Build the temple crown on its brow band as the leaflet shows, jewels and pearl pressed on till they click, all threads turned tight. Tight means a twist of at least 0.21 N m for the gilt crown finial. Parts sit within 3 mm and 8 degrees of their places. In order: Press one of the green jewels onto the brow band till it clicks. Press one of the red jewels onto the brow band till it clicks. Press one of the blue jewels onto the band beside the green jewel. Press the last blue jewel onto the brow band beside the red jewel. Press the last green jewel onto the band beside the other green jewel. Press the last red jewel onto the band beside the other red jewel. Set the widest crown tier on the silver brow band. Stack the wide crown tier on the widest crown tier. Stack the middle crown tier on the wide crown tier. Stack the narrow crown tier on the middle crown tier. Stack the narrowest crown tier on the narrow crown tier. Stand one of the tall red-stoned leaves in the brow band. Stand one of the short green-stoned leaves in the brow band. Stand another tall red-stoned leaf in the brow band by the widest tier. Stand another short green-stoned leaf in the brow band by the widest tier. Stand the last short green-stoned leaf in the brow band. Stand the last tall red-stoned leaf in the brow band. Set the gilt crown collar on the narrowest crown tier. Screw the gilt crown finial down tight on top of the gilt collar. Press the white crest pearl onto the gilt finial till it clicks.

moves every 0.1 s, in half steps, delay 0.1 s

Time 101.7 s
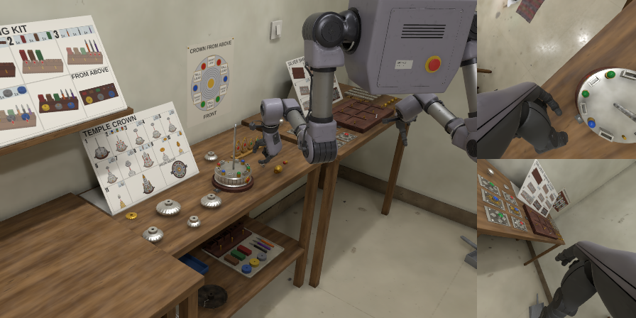C527 R671671667534592520509475596096t515488623i526605624m505606625r484606622l460602603e691632560 L528695651457573554438433541017t515476625i522431626m505456574r489460566l473462559e569644567

L519482524493508462500
L536490547491512450500
L555506564492514442500
L572520576490514441500
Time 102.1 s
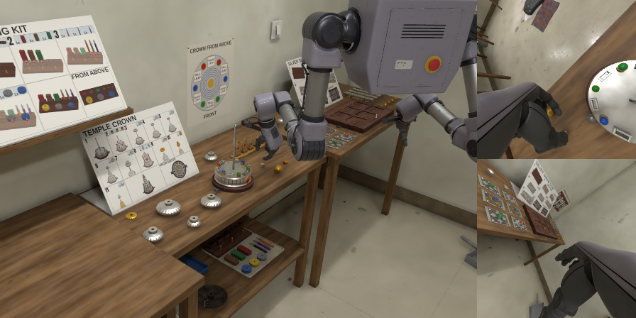C527 R671671667534592520509475596096t515488623i526605624m505606625r484606622l460602603e691632560 L533693656477582552427450546017t515476625i522431626m505456574r489460566l473462559e559644573

L575526579490514441500
L573528580490514441500
L567530575490514441500
L548534555492512448500
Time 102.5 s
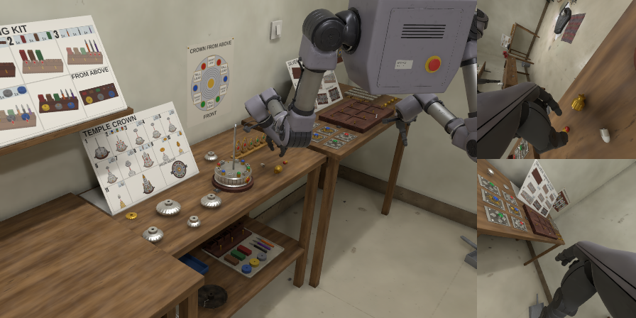C527 R671671667534592520509475596096t515488623i526605624m505606625r484606622l460602603e691632560 L550698672518587546418487556017t515476625i522431626m505456574r489460566l473462559e552642593

L529536536494510455500
L514524515497504473500
hold
hold
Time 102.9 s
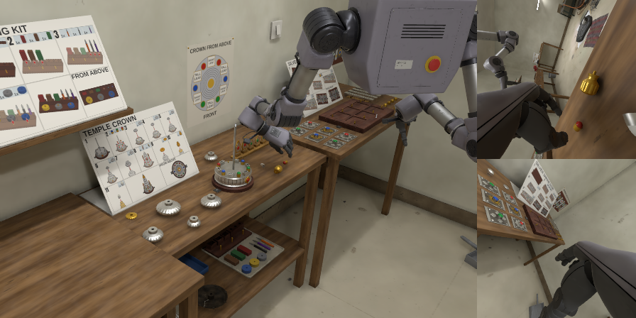C527 R671671667534592520509475596096t515488623i526605624m505606625r484606622l460602603e691632560 L558704681546579540422514562017t515476625i522431626m505456574r489460566l473462559e546634612

hold
hold
L499500502
L499508502500502500500
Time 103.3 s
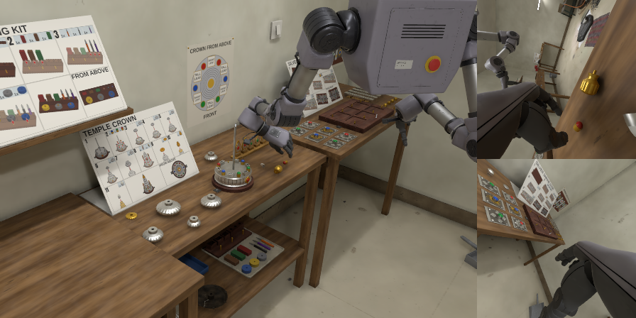C527 R671671667534592520509475596096t515488623i526605624m505606625r484606622l460602603e691632560 L559705681546579541422514561017t515476625i522431626m505456574r489460566l473462559e546634612

L499520502
L500528503500502500500
L500530503500504500500
L499528504
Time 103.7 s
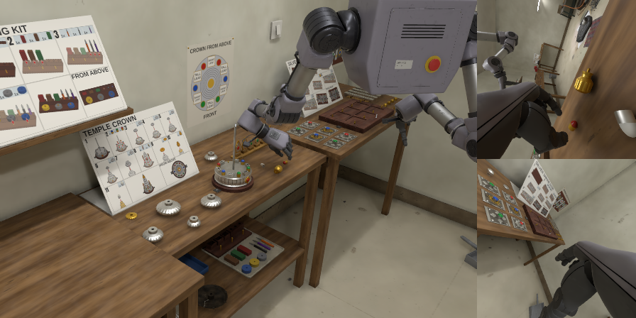C527 R671671667534592520509475596096t515488623i526605624m505606625r484606622l460602603e691632560 L558708681547579540423514562017t515476625i522431626m505456574r489460566l473462559e545632616

L499522502
L498518499
L500512500
L500506500
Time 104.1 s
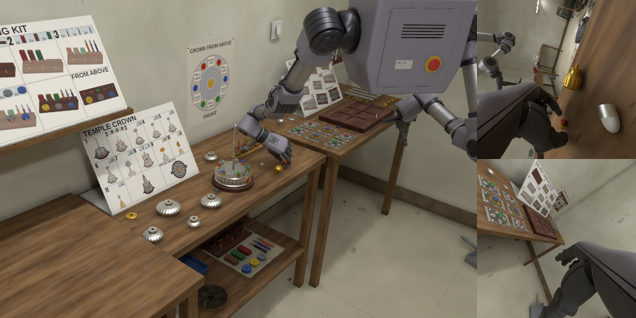C527 R671671667534592520509475596096t515488623i526605624m505606625r484606622l460602603e691632560 L558713681548578540424514563017t515476625i522431626m505456574r489460566l473462559e544626625

hold
hold
L501502498
hold
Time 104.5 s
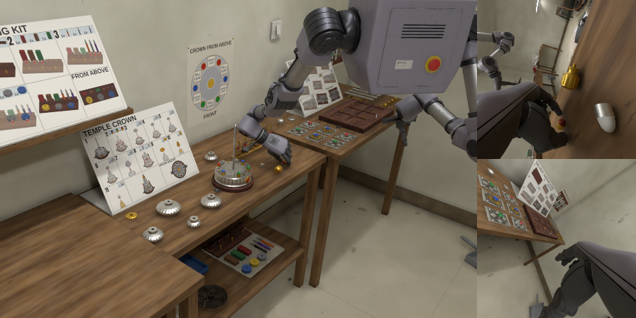C527 R671671667534592520509475596096t515488623i526605624m505606625r484606622l460602603e691632560 L558714681547579540424514563017t514476625i522431626m505456574r489460566l473462559e544624627

Lt502500500
Lt502500500
Lt502495500i500505500
Li499506500
Lt501495500i499506500
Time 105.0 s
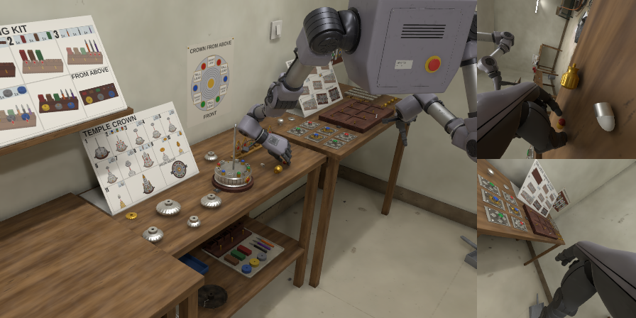C527 R671671667534592520509475596096t515488623i526605624m505606625r484606622l460602603e691632560 L558714681547579540424514563014t514475624i522433626m505456574r489460566l473462559e544624627

Lt501495500i499506500
Lt501495500i499506500
Lt501495500i499507500
Lt500495500i499508499
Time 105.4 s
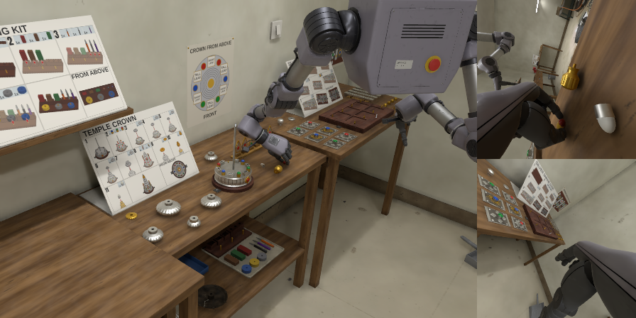C527 R671671667534592520509475596096t515488623i526605624m505606625r484606622l460602603e691632560 L558714681548579539424514563006t515469625i522439627m505456574r489460566l473462559e544624627

Lt500495500i499509499
Lt500498499i499507498
L499502502t501494498i499511496m500500499r500500499l500500499
Lt502489496i499515494m500500497r500500497l500500497
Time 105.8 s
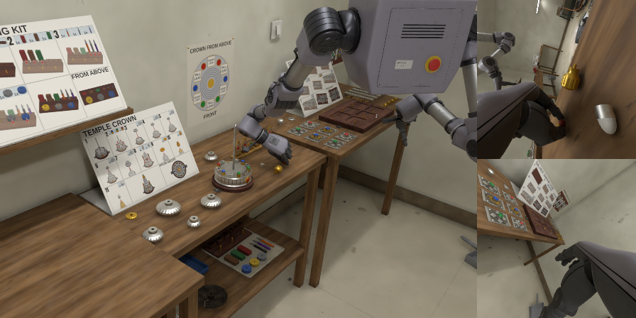C527 R671671667534592520509475596096t515488623i526605624m505606625r484606622l460602603e691632560 L558714681548579539424515563003t514467625i521442627m505456574r489460566l473462559e544624627

Lt503486495i499516493
L499500502t503485496m500500497r500500497
L499494502t503486496i499516494m500500497r500500497l500500498
L496480502496494499500t503489497i499513495m500500497l500500498
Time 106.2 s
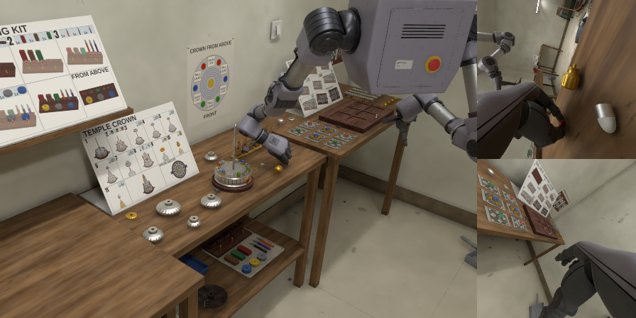C527 R671671667534592520509475596096t515488623i526605624m505606625r484606622l460602603e691632560 L558714681548579539424514563001t514466624i521444626m505456570r489460562l473462556e544624627

L494462500486484495500t503492498i499509497m500500497r500500497l500500498
L487450502475474489500i499508497m500500497r500499497l500499498
L475450505466466484500t503491498i499510497m500500497l500499498
L466452505462460483500t503489497i499511496m500500497r500499498
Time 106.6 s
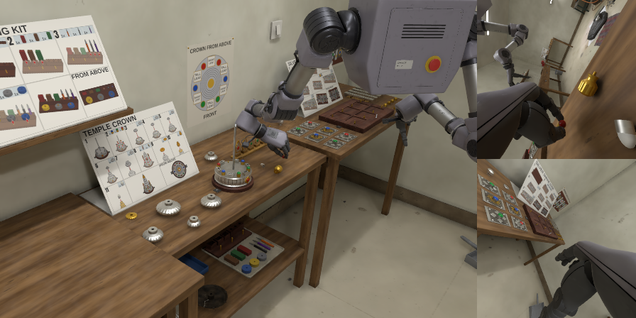C527 R671671667534592520509475596096t515488623i526605624m505606625r484606622l460602603e691632560 L556706681546581535417526550002t514467625i521444626m505456567r488459559l473461553e543630618

L458454503460458481500t503488496i499512495r500499498l500499498
L450456499459456480500t503486496i499514495m500499498
L443460498460456481500t503485495i499514494r500499499
L436462494459456480500r500499499
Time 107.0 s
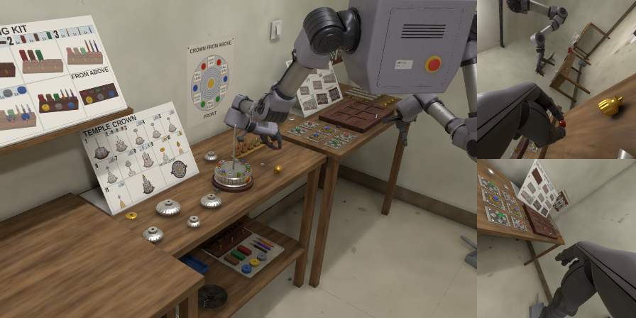C527 R671671667534592520509475596096t515488623i526605624m505606625r484606622l460602603e691632560 L547697681547584525412546512001t514466624i521444626m505456564r488458557l472460551e535631613

L435466489460458481500i499515494
L432468486460458481500t504486496
L428472479460458481500t504488496i499513495m500500499
L428476476460458481500t504486496i499515494
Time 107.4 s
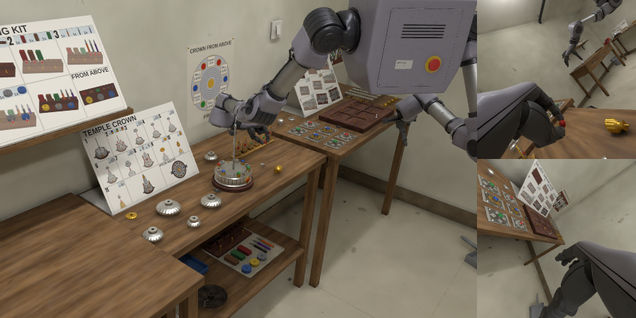C527 R671671667534592520509475596096t515488623i526605624m505606625r484606622l460602603e691632560 L533689679552584515421554471001t514466624i521444626m505455563r488457556l472460551e525630605

L430482471459458483500
L431486466459456483500t503488496i499513495
L434490463460458481500t504487496i499514495
L435494462460458481500t504485495
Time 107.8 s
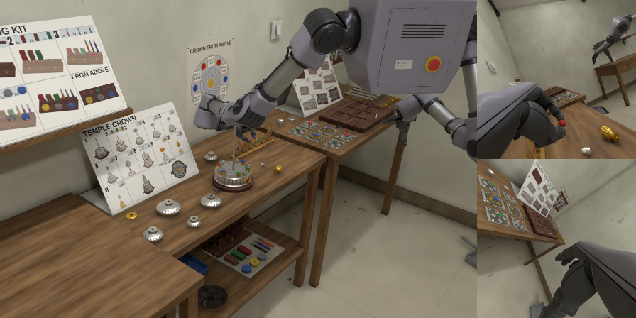C527 R671671667534592520509475596096t515488623i526605624m505606625r484606622l460602603e691632560 L519685672559580508443548434002t514466624i521444626m505455562r488457556l472460551e515628594

L439498460460458481500t503487496i499513495
L446504458459458483500t503486496i499514495
L450510457459456483500t503490497i499510496
L456514459461456484500t503489497i499511496
